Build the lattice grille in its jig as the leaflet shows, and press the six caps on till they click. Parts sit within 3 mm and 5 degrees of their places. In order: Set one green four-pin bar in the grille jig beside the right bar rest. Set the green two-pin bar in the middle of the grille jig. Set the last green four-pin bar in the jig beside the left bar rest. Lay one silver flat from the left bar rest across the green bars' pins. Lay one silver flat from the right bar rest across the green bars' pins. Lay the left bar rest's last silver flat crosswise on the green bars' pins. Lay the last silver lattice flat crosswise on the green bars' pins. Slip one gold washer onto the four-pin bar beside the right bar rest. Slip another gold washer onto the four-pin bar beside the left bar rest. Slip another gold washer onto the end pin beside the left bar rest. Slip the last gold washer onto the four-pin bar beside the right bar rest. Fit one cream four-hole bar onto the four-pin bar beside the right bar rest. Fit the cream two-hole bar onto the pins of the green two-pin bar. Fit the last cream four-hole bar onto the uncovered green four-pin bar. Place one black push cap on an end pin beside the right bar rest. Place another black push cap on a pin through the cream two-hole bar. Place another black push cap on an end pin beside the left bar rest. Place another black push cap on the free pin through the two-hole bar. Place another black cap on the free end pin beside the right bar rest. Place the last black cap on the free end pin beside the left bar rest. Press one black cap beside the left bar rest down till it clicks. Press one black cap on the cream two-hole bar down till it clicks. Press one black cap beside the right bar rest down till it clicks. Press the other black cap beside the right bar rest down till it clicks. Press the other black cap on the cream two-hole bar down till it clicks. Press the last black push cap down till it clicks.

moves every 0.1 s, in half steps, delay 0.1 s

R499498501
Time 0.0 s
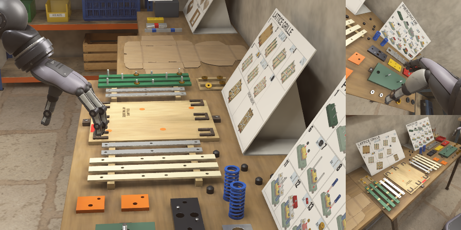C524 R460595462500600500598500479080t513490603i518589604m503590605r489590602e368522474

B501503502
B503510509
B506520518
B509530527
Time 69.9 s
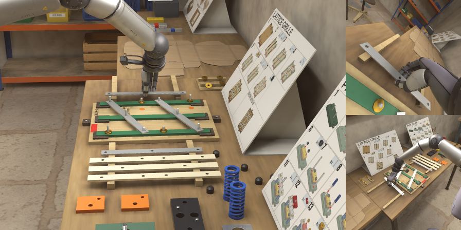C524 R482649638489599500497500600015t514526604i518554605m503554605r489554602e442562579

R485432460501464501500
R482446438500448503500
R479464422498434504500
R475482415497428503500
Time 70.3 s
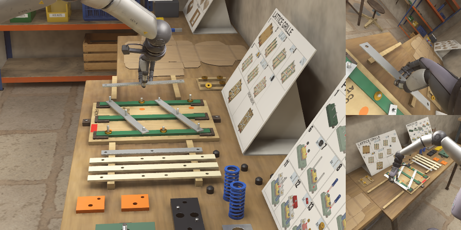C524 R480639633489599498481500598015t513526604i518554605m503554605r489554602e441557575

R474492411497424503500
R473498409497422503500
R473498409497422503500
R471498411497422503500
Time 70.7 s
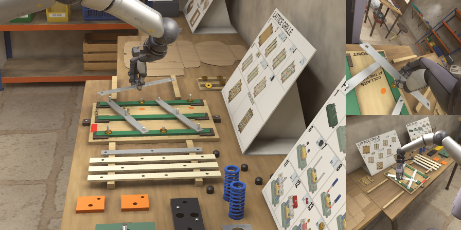C524 R476637618490599493443500582015t513526604i518554605m503554605r489554602e441559571

R472496412497424503500
R475498418497428503500
R478510431497440503500
R483524448497454503500
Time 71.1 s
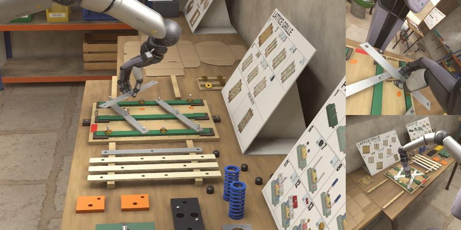C524 R472637603494599488414500550015t513526604i518554605m503554605r489554602e441559569

R489530470499472501500
R492528485
R496518496
hold
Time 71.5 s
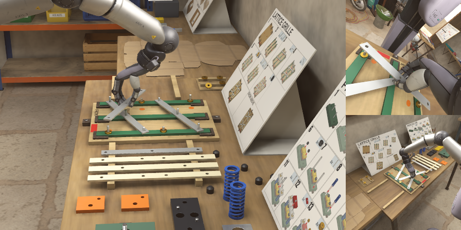C524 R471642596495599486405500531015t513526604i518554605m503554605r489554602e441560568

hold
hold
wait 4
R497502503499502499500
R497506503499504499500
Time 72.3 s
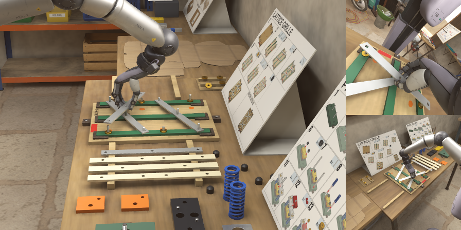C524 R470643596495599486405500531015t513526604i518554605m503554605r489554602e441561569

R497510503
R499508501
R499506501500502500500
hold
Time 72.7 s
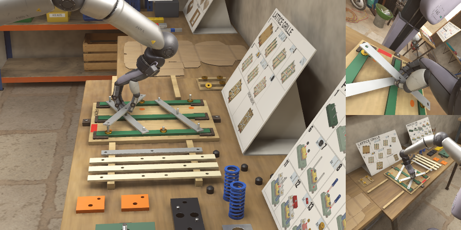C524 R470645596495599485406500533015t513526604i518554605m503554605r489554602e441562569

hold
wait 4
R497502500
R497506500501500499500
R497508500504500499500
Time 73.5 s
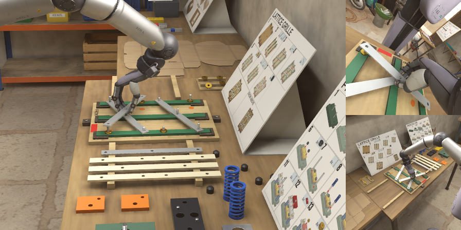C524 R470645596495599486406500533015t513526604i518554605m503554605r489554602e442562569

R497508500t499513496i499491497m501496499
R497506500504500499500t500504499i500497499m500499500r500499500
Rt500499500i500501500m500501500r500501500
Rt500498500i500502500m499502500r500503500
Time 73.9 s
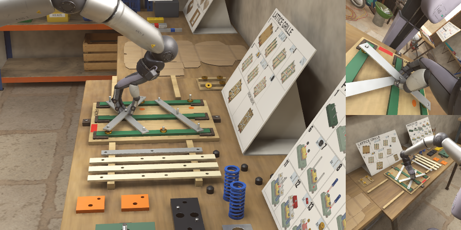C524 R470647596496599488406500533016t513526604i518554605m503554605r489554602e442563568

R499498501t500498500i500504500m500504500r500504500
Rt500497500i500504500m500505500r500504500
Rm500505500
hold
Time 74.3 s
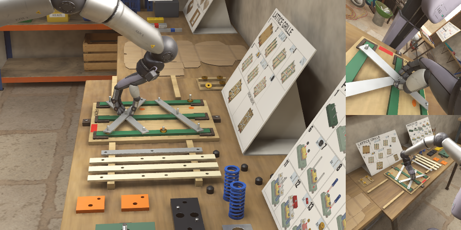C524 R470647596496599488406500533022t513523604i518558605m503557604r489558602e442563568

Rm500501500
Rt500498500i500501500m500499501
Rr500501500
Rt500498500
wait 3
R499486501m501500500
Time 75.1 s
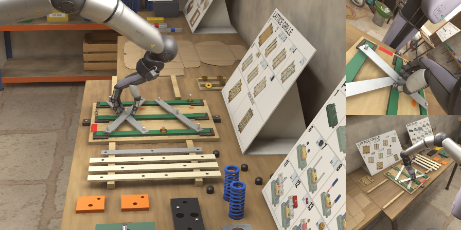C524 R470647596496599488406500533027t513519604i518560605m503559605r489560602e442563568

R499472499
R504452486500510500500
R510444467500524500500i499500500
R523452436500546500500
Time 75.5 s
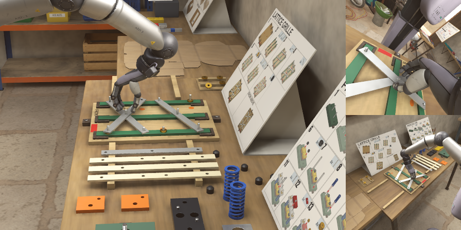C524 R471644595496599488406500534027t513519604i518560605m504559605r489560602e441561567

R533468408501564499500
R542486390501576499500
R543494383501582499500
R544496381500584500500
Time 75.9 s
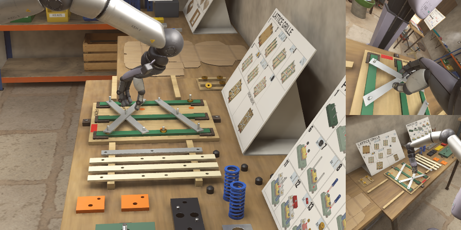C524 R476637582493599491421500562027t513519604i517560605m504559605r489560602e437559556

R544498381499584499500
R544498381499582499500
R542500382499580499500
R537502397500572497500
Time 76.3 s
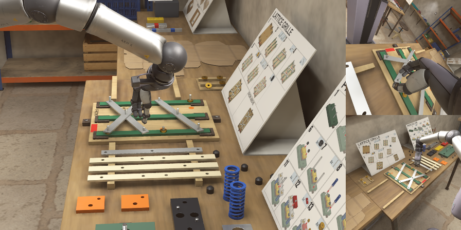C524 R483637563490599495459500591027t513519604i517560605m504559605r489560602e433563544

R529508415499558499500
R519516446499538499500
R510522472499520499500
R503518492
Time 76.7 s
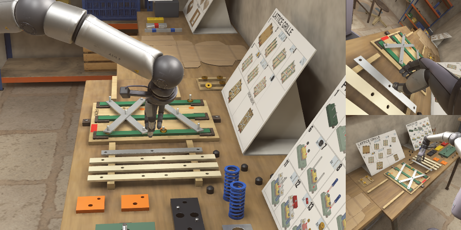C524 R488638547489599499494500600027t513519604i517560605m504559605r489560602e431568538

hold
hold
hold
hold
hold
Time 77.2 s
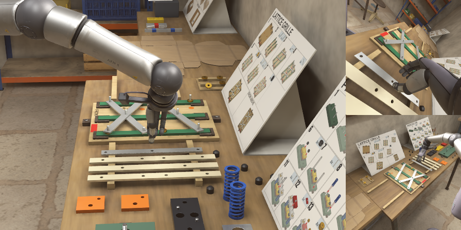C524 R489641546490599499497501600027t513519604i517560605m504559605r489560602e431569538

hold
R499508501
R499520501
R499538501
R497546500
R497542500
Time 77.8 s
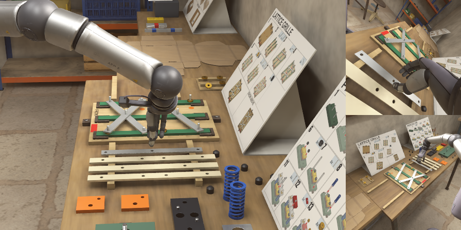C524 R489644546490599499497500600027t513519604i517560605m504559605r489560602e431571538

R499532501
R499518501
hold
hold
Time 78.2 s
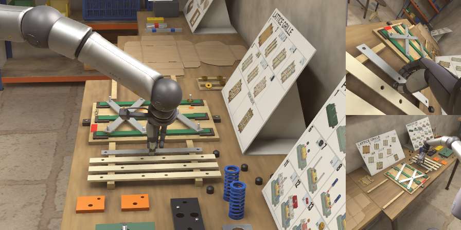C524 R489650546490599499497500600027t513519604i517560605m504559605r489560602e433575539

Rt500504500i500496500m499496500r500496500
Ri500495500m499495500r500495500
Rt500504500i500495500m500495500
Rt500504500i500495500m500495500r500495500
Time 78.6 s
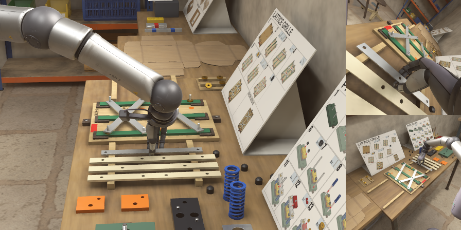C524 R489651546490599499497501600022t513522604i517557605m503556605r489557602e433575539

Ri500495500m500495500r500495500
Rt500499500i500495500m500500499r500495500
Rt500503499i500498499m500498499r500499500
Rt501512497i500495498m500497499r500498499
